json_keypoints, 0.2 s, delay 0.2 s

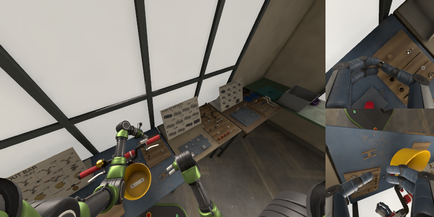R 337 -45 961, -7 45 -89, -62 68 39, 26, tips 0 -22 130, 12 21 131, -12 21 131. L 610 177 900, 36 -11 -93, -30 -95 0, 4, tips 0 12 129, 12 -9 131, -12 -9 131. Base. Camera 115 1 1703, 72 1 -69, 1 -100 0
{"right": {"points": [344.6, -99.5, 1067.3, 351.1, -61.0, 951.5, 322.5, -29.5, 969.7], "thumb": [0.0, -22.3, 129.5], "index": [11.5, 21.1, 130.7], "middle": [-11.5, 20.9, 130.9]}, "left": {"points": [566.4, 189.9, 1011.3, 606.2, 165.3, 900.2, 613.4, 188.2, 900.3], "thumb": [0.0, 11.7, 129.1], "index": [11.5, -9.3, 130.6], "middle": [-11.5, -9.5, 130.6]}, "base": [0.0, 0.0, 0.000]}

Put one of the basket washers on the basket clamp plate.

{"right": {"points": [353.5, -111.9, 1026.9, 374.4, -56.6, 919.9, 370.8, -20.1, 948.1], "thumb": [0.0, -22.4, 129.5], "index": [11.5, 21.3, 130.6], "middle": [-11.5, 21.4, 130.8]}, "left": {"points": [507.1, 202.3, 1062.1, 580.6, 166.9, 973.6, 593.2, 180.7, 980.8], "thumb": [0.0, 8.7, 127.6], "index": [11.5, -7.8, 129.6], "middle": [-11.5, -7.9, 129.6]}, "base": [0.0, 0.1, 0.000]}
